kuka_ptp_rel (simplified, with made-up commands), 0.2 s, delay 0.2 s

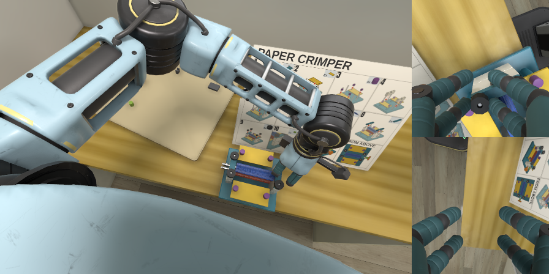R joints 101 91 -75 130 107 -109 28, 323 -342 305, 0 0 -100, 97 24 0, 40, tips 19 -28 131, 19 28 131, -19 28 131, -19 -28 132. L joints 91 -6 -106 91 -88 69 -105, 331 -129 98, -3 -7 -100, -93 37 0, 15, tips 19 16 131, 19 -16 131, -19 -17 132, -19 17 132. Torso joints 759. Base. Head 19 63. Camera 113 19 598, 43 15 -89, 33 -94 0

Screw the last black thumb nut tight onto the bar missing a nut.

R: GRIP(39.6)
L: PTP_REL {A1 0.12, A2 -0.11, A3 0.02, A4 -0.12, A5 0.02, A6 0.04, A7 1.91}
L: GRIP(28.8)
L: SET_thumb({thumb_x 0.0, thumb_y 3.4, thumb_z 0.0})
L: SET_index({index_x 0.0, index_y -3.4, index_z 0.0})
L: SET_middle({middle_x 0.0, middle_y -5.6, middle_z 0.2})
L: SET_ring({ring_x 0.0, ring_y 5.6, ring_z 0.3})
